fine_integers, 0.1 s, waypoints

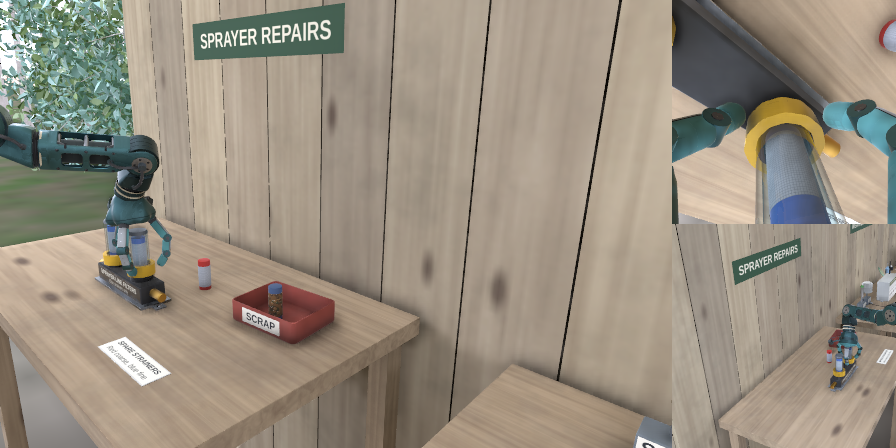R 497 -216 80, 1 -14 -99, 4 -99 14, 65, tips 0 -41 152, 36 21 152, -35 20 152. Base. Camera -79 -1110 452, 80 54 -27, 56 -83 2
49711,-21558,8002,29973,686,127,6459,0,-4060,15206,3576,2064,15210,-3455,1995,15187,0,0,0

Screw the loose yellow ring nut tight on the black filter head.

49842,-21564,7972,27846,11303,776,6360,0,-3983,15201,3660,2040,15172,-3379,1978,15180,31,0,4
